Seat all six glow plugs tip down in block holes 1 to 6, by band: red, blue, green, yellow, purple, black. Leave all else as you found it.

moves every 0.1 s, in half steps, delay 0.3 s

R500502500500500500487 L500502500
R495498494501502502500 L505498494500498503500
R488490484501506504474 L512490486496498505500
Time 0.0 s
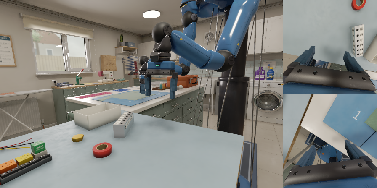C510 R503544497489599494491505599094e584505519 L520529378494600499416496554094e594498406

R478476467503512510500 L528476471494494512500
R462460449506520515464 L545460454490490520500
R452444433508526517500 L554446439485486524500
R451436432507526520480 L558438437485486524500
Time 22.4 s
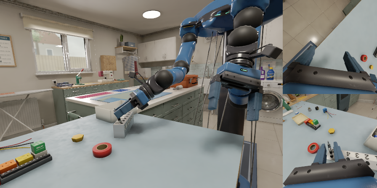C510 R476544375417554483481501598026e561504455 L561534332469587462405470510094e614540400

hold
hold
hold
hold
hold
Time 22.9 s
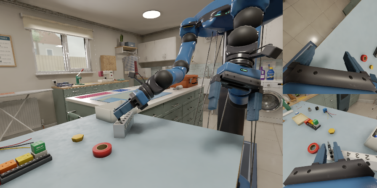C510 R476544375418554483481501598018e561503455 L561534332469587462405470510094e614540400

R500500500499500506500
R504498499498500514500
R508496501496500521500
R511494502495500526500
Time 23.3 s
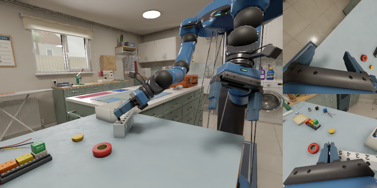C510 R476544375417554483481501598009e561503455 L561534332469587462405470510094e614540400

R511494502496500528500
R511494502498500527500
R508498501497500522500
R506500501496500515500
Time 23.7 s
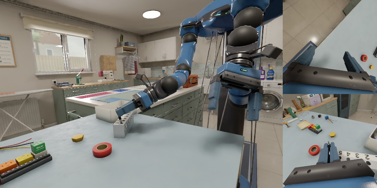C510 R478543375410539482481501598009e564508457 L561534332469587462405470510094e614540400

R504500499499500508500
hold
hold
hold
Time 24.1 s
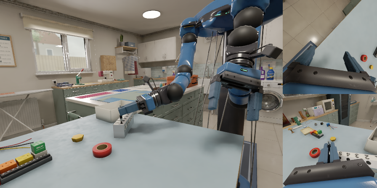C510 R480542375405525481481500598009e567510458 L561534332469587462405470510094e614540400

R499506498
R499510498
R500514500
R500518500
R499520498
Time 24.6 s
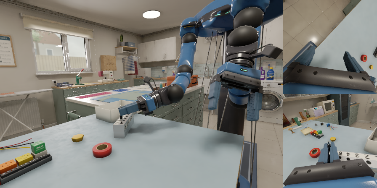C510 R480542375405524481481500598009e567510457 L561534332469587462405470510094e614540400

R499522498
R499520498500502500500
R500518500
R499514498
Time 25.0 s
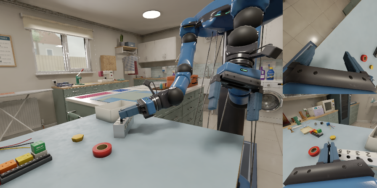C510 R480545375405524481481500598009e567509456 L561534332469587462405470510094e614540400

R499510498
hold
R499504498
hold
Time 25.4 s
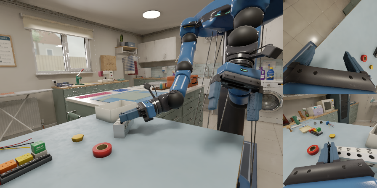C510 R480548375405524482481500598009e566505454 L561534332469587462405470510094e614540400

hold
R499504498500500500510
R499504498500500500507
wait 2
R499502498
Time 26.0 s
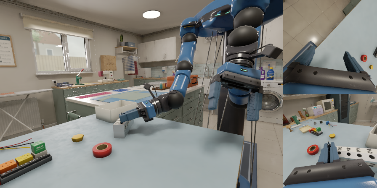C510 R480549375405524482481500598009e566504453 L561534332469587462405470510094e614540400

hold
hold
hold
hold
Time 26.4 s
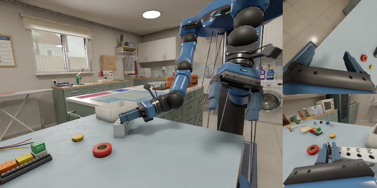C510 R480548375405524482481500598016e566505454 L561534333469587462405470510094e614540400

hold
hold
R499504496
hold
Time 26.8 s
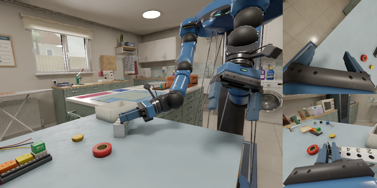C510 R480548375405524482481500598016e566505454 L561534332469587462405470510094e614540400

hold
hold
R499478498
R499452498
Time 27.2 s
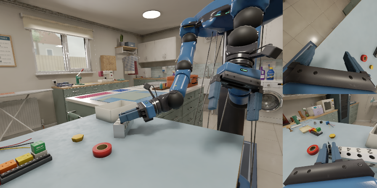C510 R480548375405524482481500598016e565504453 L561534332469587462405470510094e614540400

R499444506499504498500
R498450514496508495500
R493470528493516488500
R490492543491522482500
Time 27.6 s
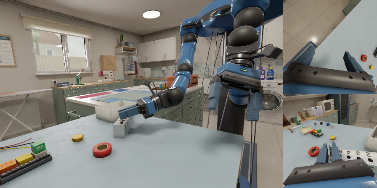C510 R480543375405525482481500598016e567509456 L561534332469587462405470510094e614540400

R489500548490526480500
R488504551489528478509
R489502548489526478500
R492502549489526478500
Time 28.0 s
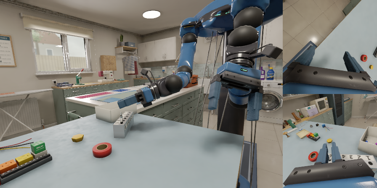C510 R479536381406532491492506600016e567512459 L561534332468587462405470510094e614540400

R490502550490528480500
R490502550492528479500
R490502547490526477500
R490504550489526478500
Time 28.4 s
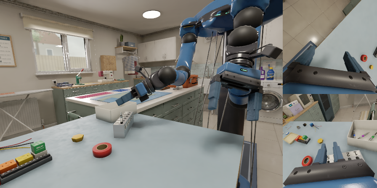C510 R477536392412547506514514598025e564511460 L561534332469587462405470510094e614540400

R490504550489526478500
R490502550490528477500
R492500549489528478500
R492502549489526478500
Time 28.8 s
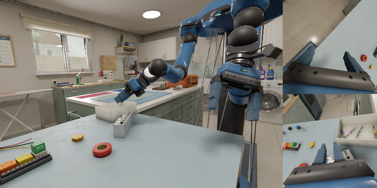C510 R475536403424562518536517592025e560510461 L561534332468587462405470510094e614540400

R490506550490526477500
R489508548490526477500
R492514549489526478500
R492522549489526478500
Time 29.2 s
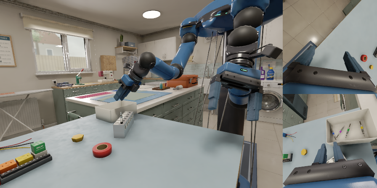C510 R473536414440575526556517581025e554507463 L561534332468587462405470510094e614540400

R490530550490526477500
R490534550490528477500
R490530547490528480500
R492524546490524480500
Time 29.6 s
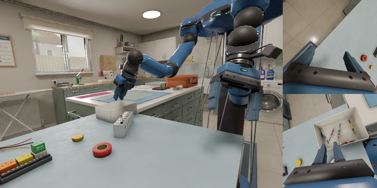C510 R471539425459586529574512567025e547505466 L561534332468587462405470510094e614540400

R495518536492518483500
R497510522494512489500
R497506510496506495500
hold
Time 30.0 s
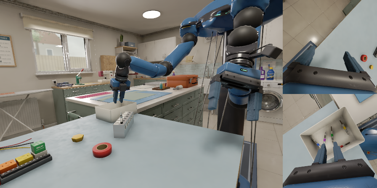C510 R468545435480594529587504550025e539503471 L561534332469587462405470510094e614540400

hold
hold
hold
R501500502
